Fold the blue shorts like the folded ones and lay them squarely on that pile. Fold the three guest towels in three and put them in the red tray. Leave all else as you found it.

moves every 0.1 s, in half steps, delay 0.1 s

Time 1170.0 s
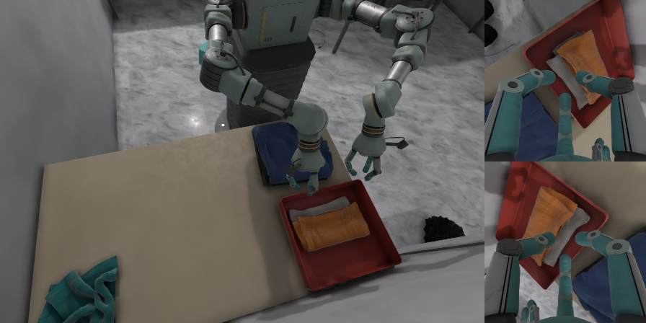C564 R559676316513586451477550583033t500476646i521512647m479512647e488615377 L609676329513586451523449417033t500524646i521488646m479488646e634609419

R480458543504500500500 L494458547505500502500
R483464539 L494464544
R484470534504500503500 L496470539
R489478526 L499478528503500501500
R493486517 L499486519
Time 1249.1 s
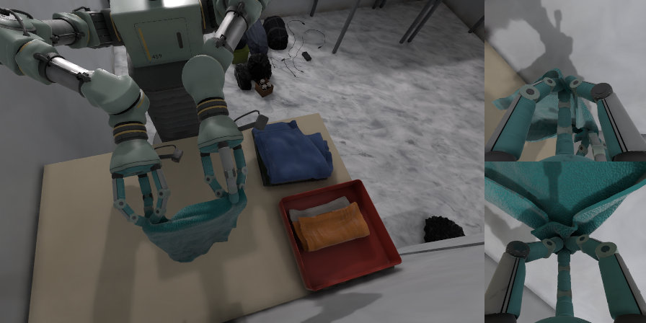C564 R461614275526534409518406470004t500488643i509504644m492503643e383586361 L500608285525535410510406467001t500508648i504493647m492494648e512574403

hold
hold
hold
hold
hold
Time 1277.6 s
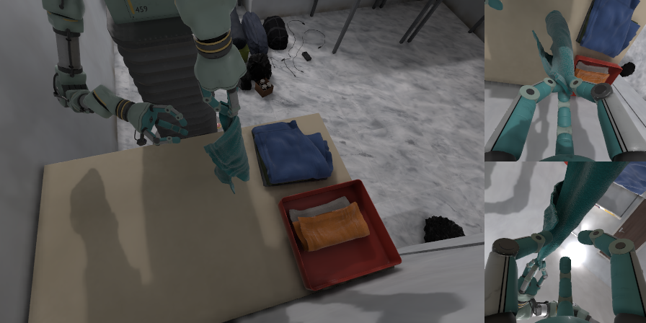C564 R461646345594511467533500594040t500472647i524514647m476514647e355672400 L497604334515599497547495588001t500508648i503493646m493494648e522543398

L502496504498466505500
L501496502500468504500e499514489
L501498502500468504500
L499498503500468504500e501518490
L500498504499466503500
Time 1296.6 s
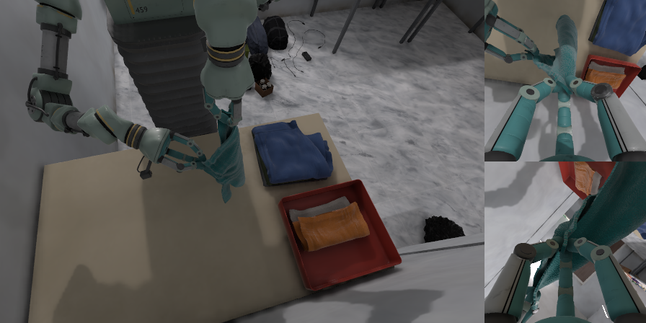C564 R478640318592531475516529595000t500490647i505505647m495504647e365645364 L497604328503600495558503581001t500508648i503493646m493494648e529561392

R486486492491504509500 L501496493495534496500
R486486492491506509500 L501498493494534494500
R487484489491506509500 L501498493494536494500
R488484491493504508500 L501498493495536496500
R488486491493504508500 L502498495495534496500
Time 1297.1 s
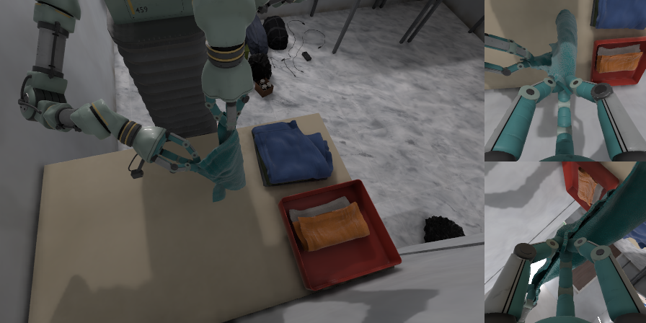C564 R475638315589535470517535592000t500490647i505505647m495504647e363641362 L497604325504599489578503562001t500508648i503493646m493494648e529564391

R488486491492504507500 L502496495494534494500
R490484490490506507500 L502496495493534492500
R489484492490504507500 L502496495493532492500e496526489
R489484492493504508500 L501498493493530492500
R488484491493504508500 L501498493493530490500
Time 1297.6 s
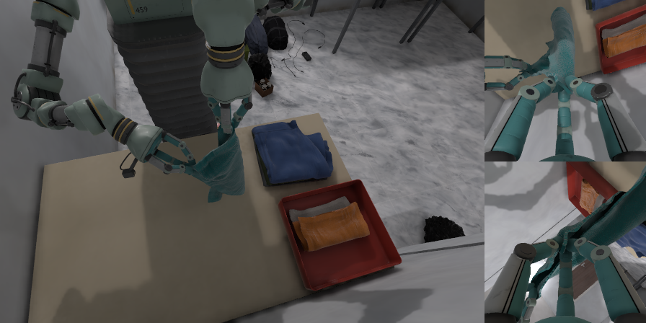C564 R472635312585539465518542589000t500490647i505505647m495504647e362638360 L498604323505599484592501539001t500508648i503493646m493494648e530568390

R490484490493504508500 L501498493494530489500
R490484490492504507500 L502498495494532489500
R491482491492504507500 L502498495494530489500
R491482491492504507500 L502498495493530490500
R491484491493506508500 L501496493493530490500
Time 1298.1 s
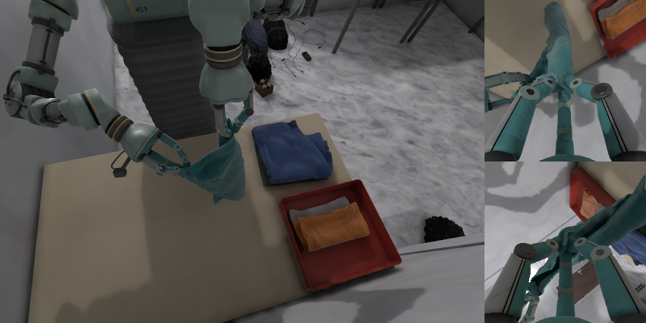C564 R469632309582541460518548586000t500490647i505505647m495504647e361634359 L498604321508597478599495517001t500508648i503493646m493494648e530572389

R490484490493506508500 L501496493493532490500
R490482490492504507500 L501498493493532488500
R490482490492504507500 L501498493493530488500
R491482491492504507500 L502498492494530489500
R491482491493504508500 L502498492494530489500
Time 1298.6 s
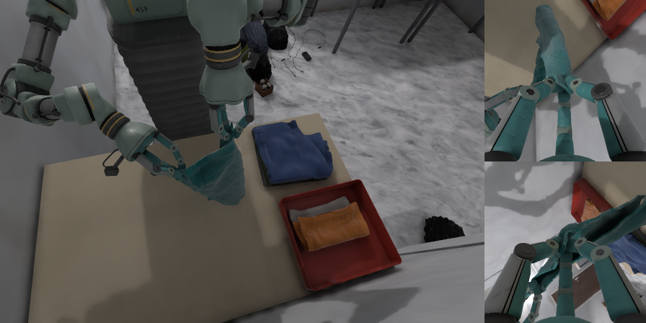C564 R467629306578544455518553583000t500490647i505505647m495504648e361630357 L498604318510595471599488493001t500508648i502493646m493494648e530575388

R493482490493504508500 L503498494494530489500
R494482489491504509500 L503496494493530488500
R495482491492504507500 L503498494493528488500
R495488496496504505500 L501496497495520491500
R497492499
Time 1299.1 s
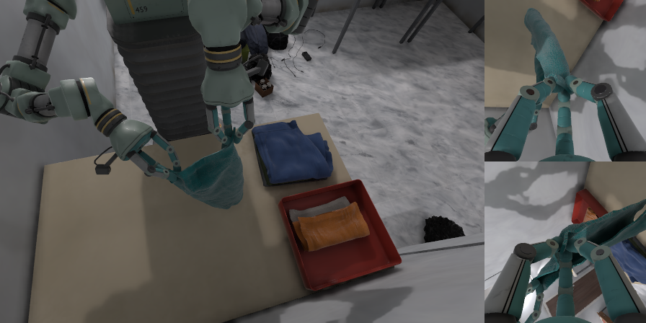C564 R465626303574546450517559579000t500490647i505505647m495504648e361626355 L499604315511593465593478472001t500508648i502493646m493494648e531580388

L499496503
hold
hold
hold
hold
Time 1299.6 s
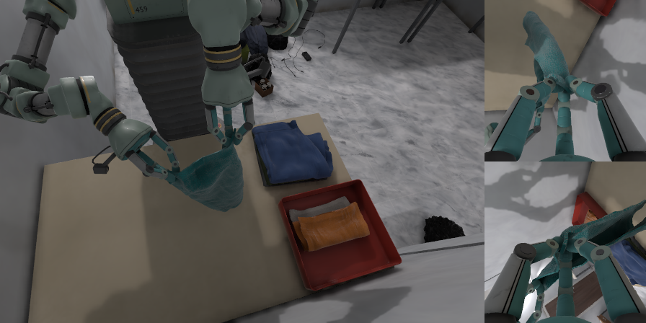C564 R465625303573546449518560578000t500490647i505505647m495504648e361625355 L499604315511592463592476468001t500508648i502492646m493494648e531580387

hold
R503498505
hold
hold
R499496503
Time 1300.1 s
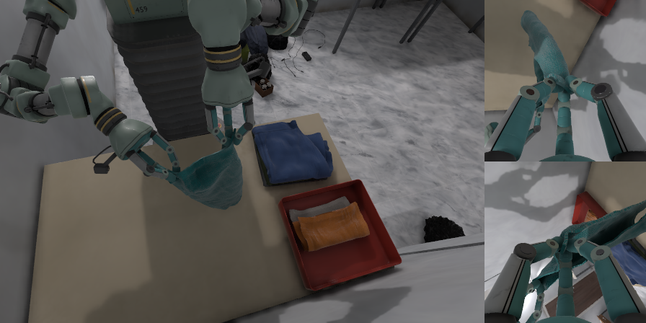C564 R465626303573546449518560578000t500490647i505505647m495504648e361625355 L499604315511592463592476468001t500508648i502492646m493494648e531580387

hold
hold
hold
R497492499496502502500 L500498500497510495500
R497486495494502506500 L502498495496520489500
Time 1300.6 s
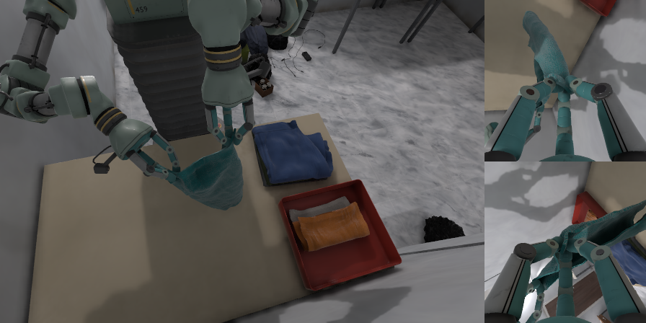C564 R465625303573546449518559578000t500490647i505505647m495504648e361625355 L499604315511592463592476468001t500508648i502492646m493494648e531580387

R495482491490504507500 L501498493495528482500e488526491
R494480489490504507500 L502496492494530481500
R495482491493504508500 L502498492494528481500
R497480490493504508500 L502498492495528482500
R497480490493504508500 L501498490495528482500
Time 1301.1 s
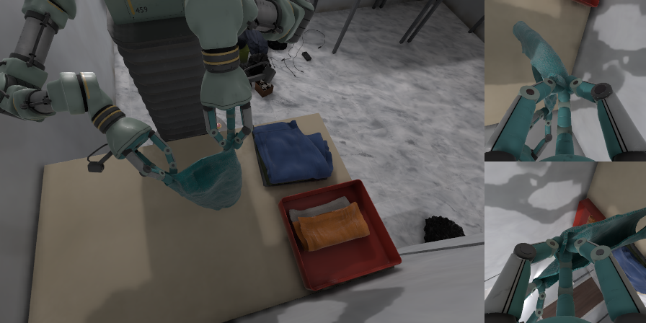C564 R464623301569546445516564575000t500490647i505505646m495504648e361622353 L500605312514590458581465453001t500508648i502492646m493494648e530584386

R497480490492506507500 L501498490495528482500
R497482490492506507500 L501498490492528481500
R497480490490504507500 L502496492492530481500
R496480489491504509500 L502498492494530481500
R496480489493504508500 L502498492495528482500
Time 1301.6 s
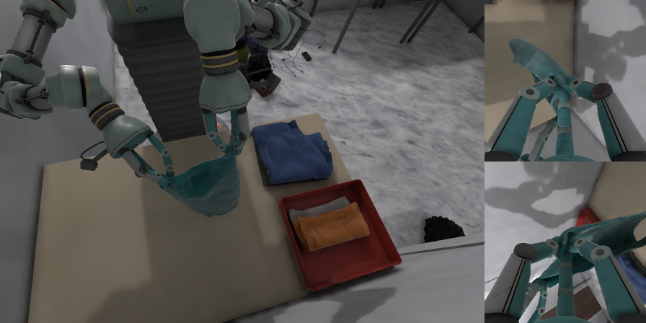C564 R463619297564547440515569570000t500490647i505505646m495504648e363618352 L500605309516585450563452439001t500508648i502492646m493494648e529589386

R497482490493504508500 L501498490495528482500
R499482489492504507500e509488495 L501498490493528483500e491530496
R499482489490506507500e510478493 L503498489493524483500e489530497
R499482489492506507500e508478493 L504496491492518486500
R497482490493506508500e512480493 L504498491492512489500
